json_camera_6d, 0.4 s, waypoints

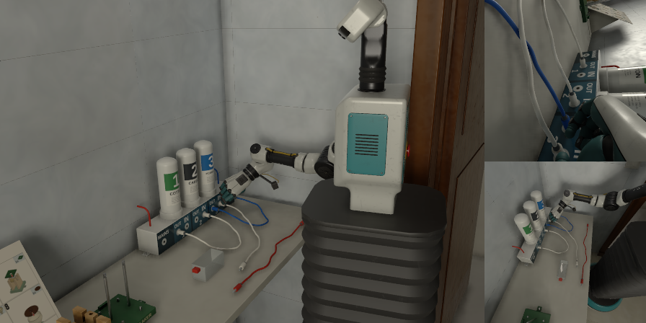R -66 162 1922, -55 65 52, -51 23 -83, 9, tips 18 30 107, 18 64 108, 6 44 74, -10 42 64, -22 40 58. Base. Camera 1646, -4 -94 -33
{"arm": {"position": [-0.066, 0.162, 1.922], "rotation": [0.664, 0.720, -0.203, -0.505, 0.233, -0.831], "gripper": 0.009, "thumb": [0.018, 0.030, 0.107], "index": [0.018, 0.064, 0.108], "middle": [0.006, 0.044, 0.074], "ring": [-0.010, 0.042, 0.064], "little": [-0.022, 0.040, 0.058]}, "base": [0.000, 0.000, 0.000]}

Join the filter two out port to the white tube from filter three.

{"arm": {"position": [-0.056, 0.135, 1.906], "rotation": [0.663, 0.721, -0.201, -0.505, 0.232, -0.832], "gripper": 0.009, "thumb": [0.018, 0.030, 0.107], "index": [0.018, 0.063, 0.108], "middle": [0.006, 0.044, 0.074], "ring": [-0.010, 0.041, 0.065], "little": [-0.021, 0.039, 0.059]}, "base": [0.000, 0.000, 0.000]}
